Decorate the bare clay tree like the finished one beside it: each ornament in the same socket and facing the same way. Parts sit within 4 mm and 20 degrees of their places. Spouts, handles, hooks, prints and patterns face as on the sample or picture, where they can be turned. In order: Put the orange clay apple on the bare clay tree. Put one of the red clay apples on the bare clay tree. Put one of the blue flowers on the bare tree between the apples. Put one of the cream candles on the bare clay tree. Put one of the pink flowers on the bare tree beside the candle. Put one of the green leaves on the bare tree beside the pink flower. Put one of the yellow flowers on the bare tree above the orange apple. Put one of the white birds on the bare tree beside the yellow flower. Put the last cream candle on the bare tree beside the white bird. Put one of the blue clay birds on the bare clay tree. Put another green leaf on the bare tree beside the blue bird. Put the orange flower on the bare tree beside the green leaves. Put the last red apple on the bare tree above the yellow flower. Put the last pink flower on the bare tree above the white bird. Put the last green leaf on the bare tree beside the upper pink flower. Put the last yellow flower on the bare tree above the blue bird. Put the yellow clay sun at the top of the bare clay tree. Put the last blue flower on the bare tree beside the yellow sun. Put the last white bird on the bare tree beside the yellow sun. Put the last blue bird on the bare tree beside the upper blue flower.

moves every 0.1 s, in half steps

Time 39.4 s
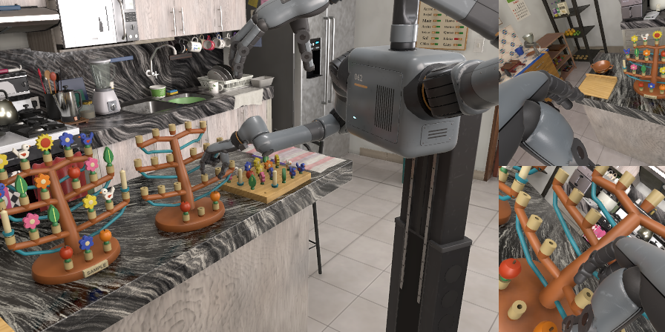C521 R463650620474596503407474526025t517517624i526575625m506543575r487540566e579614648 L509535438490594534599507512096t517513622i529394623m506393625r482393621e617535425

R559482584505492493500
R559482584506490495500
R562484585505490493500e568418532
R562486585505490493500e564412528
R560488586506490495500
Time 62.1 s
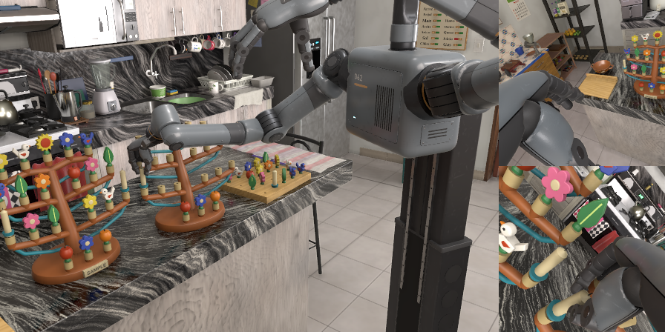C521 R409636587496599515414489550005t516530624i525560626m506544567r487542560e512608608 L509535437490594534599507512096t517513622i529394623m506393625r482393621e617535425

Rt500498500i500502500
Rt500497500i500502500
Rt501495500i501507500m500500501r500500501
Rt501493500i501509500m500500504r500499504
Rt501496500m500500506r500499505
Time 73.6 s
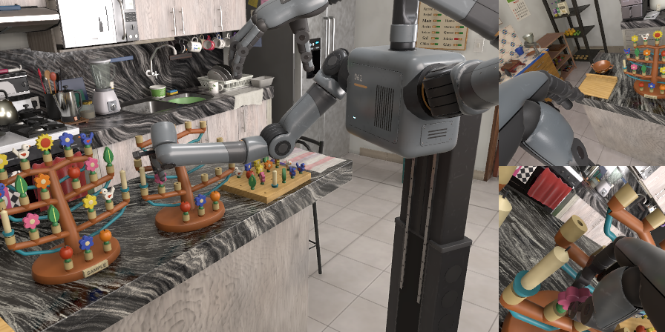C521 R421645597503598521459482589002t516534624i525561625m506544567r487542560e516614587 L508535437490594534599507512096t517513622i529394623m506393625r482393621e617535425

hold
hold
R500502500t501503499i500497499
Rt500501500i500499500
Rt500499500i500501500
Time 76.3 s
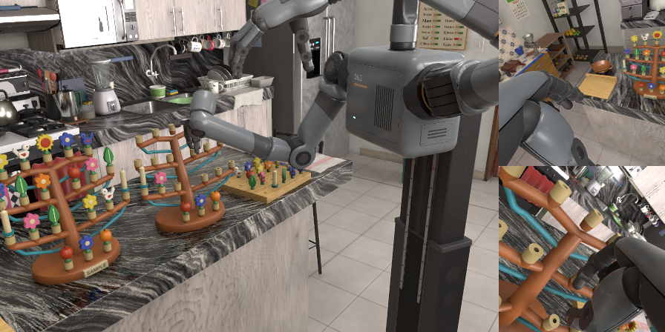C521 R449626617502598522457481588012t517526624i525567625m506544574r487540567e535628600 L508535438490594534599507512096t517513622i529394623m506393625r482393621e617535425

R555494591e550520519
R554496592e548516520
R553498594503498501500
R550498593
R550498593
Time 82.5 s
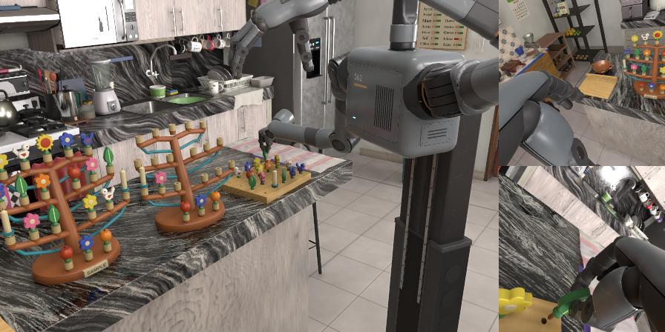C521 R510667735497597525451476584000t516535624i525559625m506544568r487541560e578626632 L508535438490594533599507512096t517513622i529394623m506393625r482393621e617535425

R488410481
R477414460
R468428438500502500500
R459444424
R452452419499502498500
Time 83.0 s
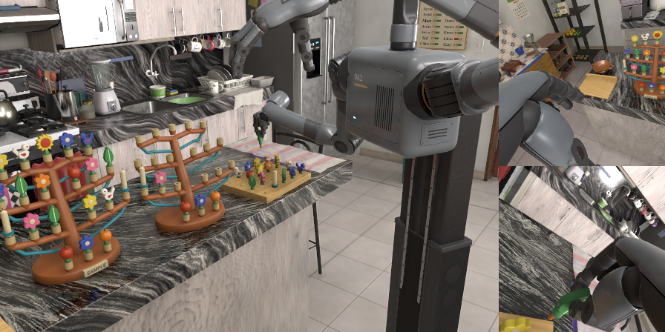C521 R503647723496597526451476584000t516535624i525558625m506544568r487541560e579627629 L509535437490594533599507512096t517513622i529394623m506393625r482393621e617535425

R448462416499502498500
R447468415t503507498
R446474413500502500500
R446476413e471510474
R447478410e469510475
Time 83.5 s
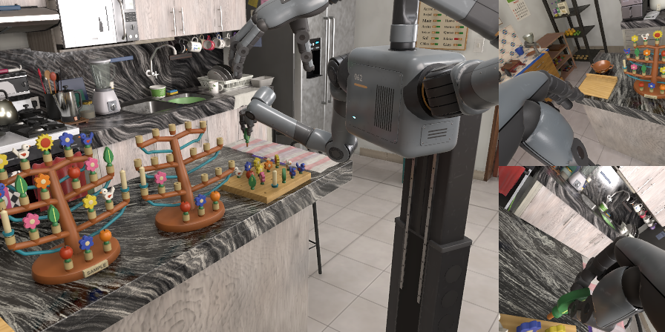C521 R489638699497596526453476585000t517535624i525559625m506544568r487541560e572631622 L509535437490594533599507512096t517513622i529394623m506393625r482393621e617535425

R449480409499502498500e468510473
R459482406e483506484
R472482402500502500500e503500496
R492486401e521498505
R502486398498502501500e520500499
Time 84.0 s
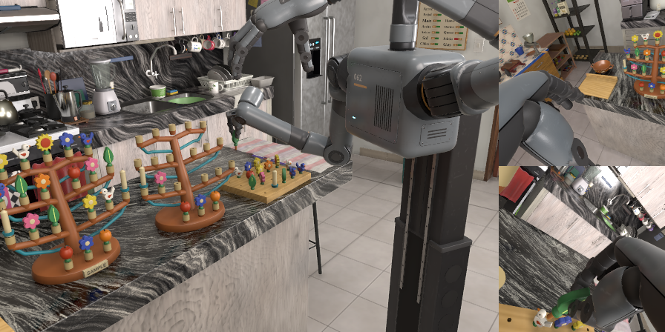C521 R480633673498596527454475585000t517535624i525559625m506544568r487541560e570632618 L508535437490594533599506512096t517513622i529394623m506393625r482393621e617535425

R500488399e511498503
R491488399e495500498
R479490401499502498500e472504485
R467490400
R461490401499502498500
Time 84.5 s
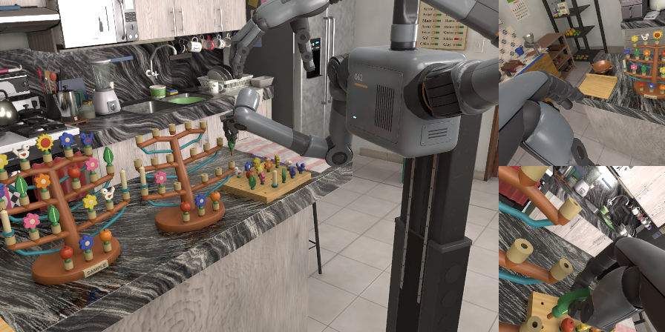C521 R477629646498596526456476586000t517535624i525559625m506544568r487541560e566633615 L509535437490594533599507512096t517513622i529394623m506393625r482393621e617535425

R462490403
R462490403497502499500
R461490406
R459492406500502500500e440494461
R454494406500502500500e441490460
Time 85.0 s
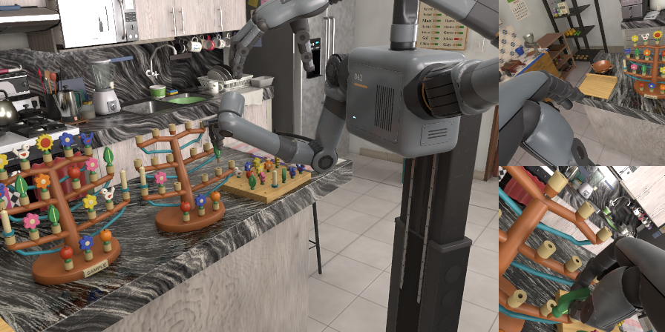C521 R466627620499597526457476587000t517535624i525559625m506544568r487541560e551633604 L509535437490594533599507512096t517513622i529394623m506393625r482393621e617535425

R449494409
R444498412
R432504425500502500500
R423512443
R417522482
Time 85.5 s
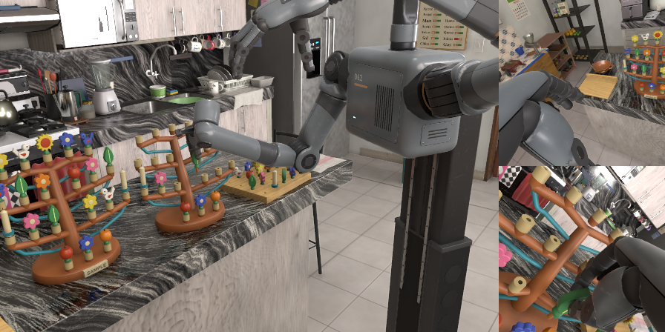C521 R449627598500596527458476588000t517535624i525559625m506544568r487541560e534627591 L509535437490594533599507512096t517513622i529394623m506393625r482393621e617535425

R419532521498500501500
R435534544
R453532549
R471528540498500501500
R483524524
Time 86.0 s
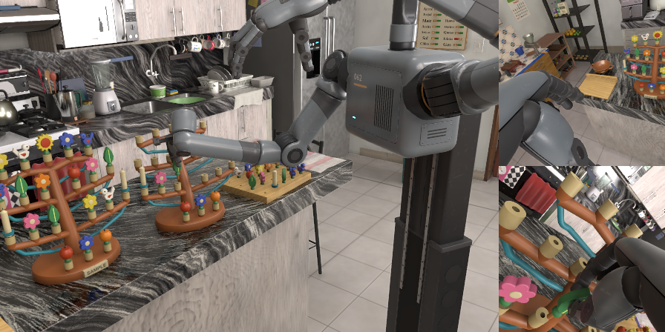C521 R433636606501597526459477588000t517535624i525559625m506544568r487541560e526623592 L508535438490594533599507512096t517513622i529394623m506393625r482393621e617535425

R494514510
hold
R501500502
hold
hold
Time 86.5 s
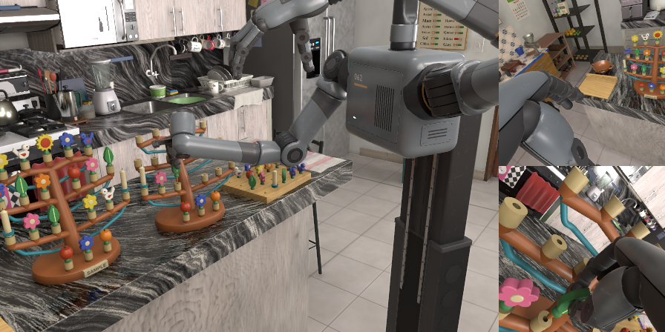C521 R432638607500597525459477588000t517535624i525559625m506544568r487541560e526623593 L508535437490594534599507512096t517513622i529394623m506393625r482393621e617535425

hold
R500502500
R501504497
R502506499
R500508500
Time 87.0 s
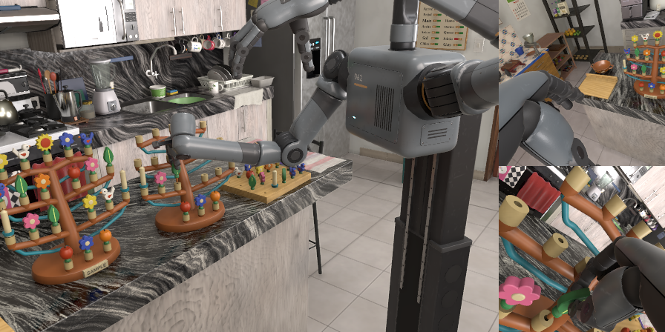C521 R432638607500597525459477588000t517535624i525559625m506544568r487541560e527623593 L508535437490594534599507512096t517513622i529394623m506393625r482393621e617535425

R500512500
R500516500
R501516502
R501516502
R500516500
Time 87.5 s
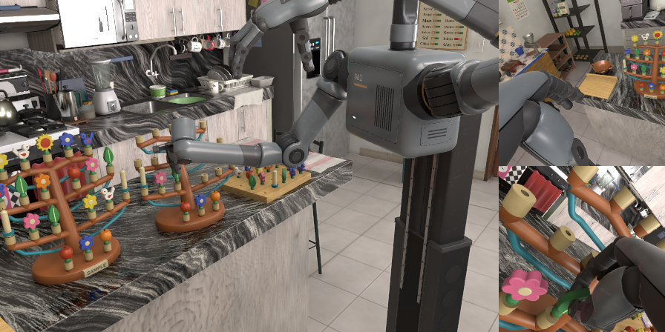C521 R432643607500597525459477588000t517535624i525559625m506544568r487541560e527623593 L508535437490594534599507512096t517513622i529394623m506393625r482393621e617535425

R500512500
R500506500
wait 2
Rt501503499i500496499
Rt500499500i500499500
Ri500501500
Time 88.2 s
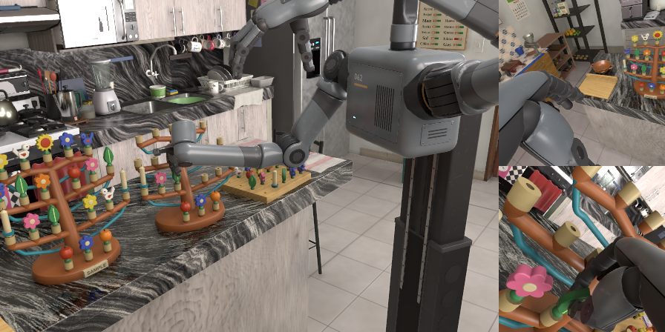C521 R432644607500597525459477588000t517534624i525559625m506544568r487541560e528624593 L509535437490594534599507512096t517513622i529394623m506393625r482393621e617535425

R502502499t500499500i500502500
Rt500498500i500503500
Rt500497500i500503500
Rt500494500i500505500m500500503r500499503
Rm500500505r500499504
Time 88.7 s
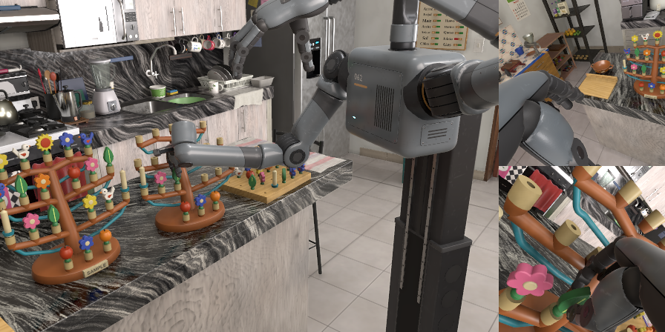C521 R433645607500597525459477588008t517529624i525564625m506544569r487541562e528624593 L509535437490594534599507512096t517513622i529394623m506393625r482393621e617535425

Rm500500505r500499505
Rm500500504r500500504
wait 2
Rm500500501
hold
R500492500
R500478500
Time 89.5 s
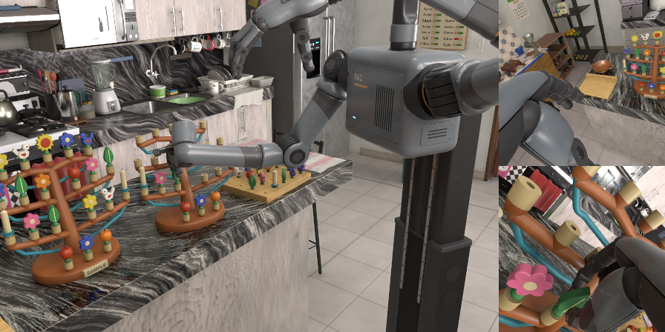C521 R433644607500597525459477588011t516527624i525566625m506543575r487540566e528624593 L508535437490594534599507512096t517513622i529394623m506393625r482393621e617535425

R504462498e492496506
R506448495
R520438494
R539432498500498500500
R557440520498496501500
